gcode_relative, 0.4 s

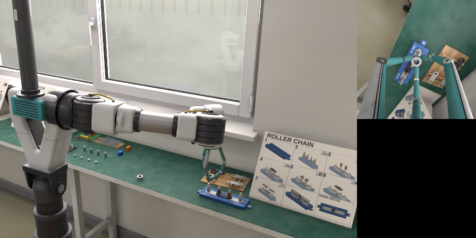R 481 -468 97, 0 1 -100, 100 -7 0, 24, tips 0 -19 199, 16 9 199, -16 9 199. Base. Camera -847 -948 893, 84 41 -35, 44 -90 1

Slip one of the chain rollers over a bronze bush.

G91 G1 X2.2 Y-25.2 Z-17.0 A0.0 B0.0 C0.0 S9.3
